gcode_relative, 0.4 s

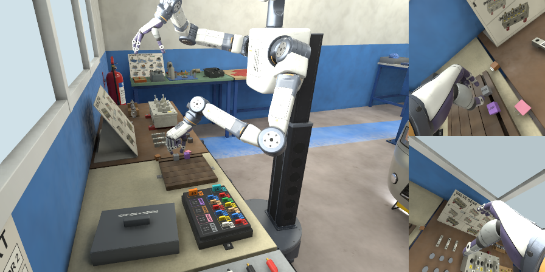R 595 -63 1261, 0 0 -100, 100 0 0, 96, tips 15 -12 123, 21 106 124, 4 106 125, -13 107 122, -28 104 102. L 515 153 868, 1 0 -100, -99 -13 -1, 15, tips 15 -25 124, 15 -68 126, 7 -43 74, -10 -40 66, -21 -39 59. Base. Camera 579 1133 1352, -17 -90 -39, -98 19 0

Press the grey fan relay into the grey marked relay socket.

T2 G91 G1 X1.7 Y-6.3 Z-18.8 A0.6 B-1.9 C-0.8 S15.2
